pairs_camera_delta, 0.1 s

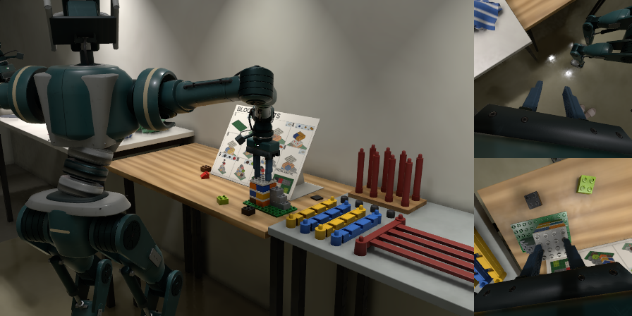R 85 57 1539, 1 96 28, -66 -20 73, 42. L -846 -233 1782, 35 90 25, -4 28 -96, 40. Base. Camera 584, -1 -96 -28

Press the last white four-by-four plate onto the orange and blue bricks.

R: position x=+0 y=+19 z=+5 rotation rx=-0.2 ry=-0.1 rz=+0.4 | L: position x=+3 y=-1 z=+0 rotation rx=-0.1 ry=+0.0 rz=+0.2 | base forward=+0 left=+0 turn_left=+0.0
